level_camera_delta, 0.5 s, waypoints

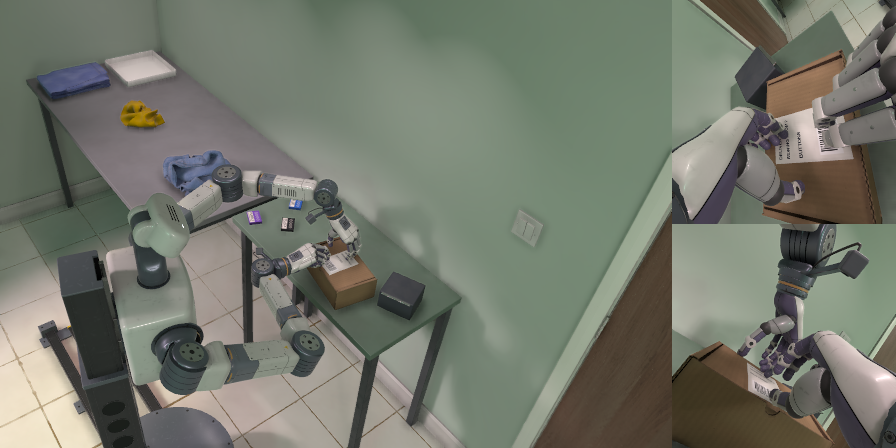R 69 1324 1395, 70 61 36, 53 -79 31, 18, tips 15 30 125, 24 63 125, 6 63 125, -10 40 66, -21 40 59. L 129 1333 1458, -7 98 18, -82 -16 55, 59, tips 15 -10 124, 21 -85 126, 4 -83 125, -12 -84 122, -28 -86 109. Base. Camera 2242, 6 64 77, 100 -9 0

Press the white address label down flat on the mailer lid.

R459476442500500500543t500479500i500522500m500522500r500500500l500500500 L501484491498482500518t500509500i500492500m500491500r500491500l500492498 B500501500
